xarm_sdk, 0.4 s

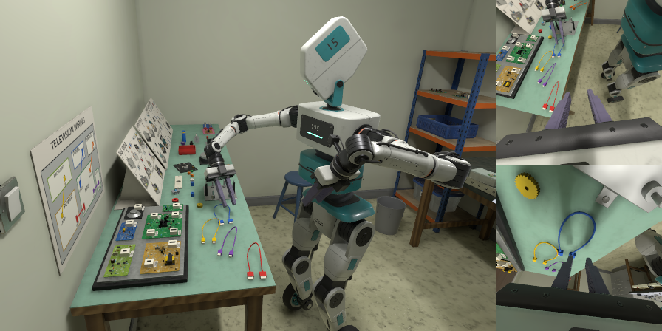R 492 -101 905, 1 70 -72, -100 1 0, 31. L 400 314 1098, 0 -57 -82, -100 0 -1, 42. Base. Camera 1017 1001 1565, -45 -81 -37, -88 48 2
right.set_servo_cartesian([491.7, -100.6, 905.3, 179.7, 44.3, -91.0])
right.set_gripper_position(208)
left.set_servo_cartesian([400.0, 313.6, 1098.0, -179.6, -34.9, -90.2])
left.set_gripper_position(277)
base.move(0.0, 0.0, 0.0)

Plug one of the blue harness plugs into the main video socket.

right.set_servo_cartesian([506.2, -88.8, 894.5, 180.2, 48.0, -98.6])
left.set_servo_cartesian([399.9, 313.5, 1098.1, -179.7, -35.0, -90.1])
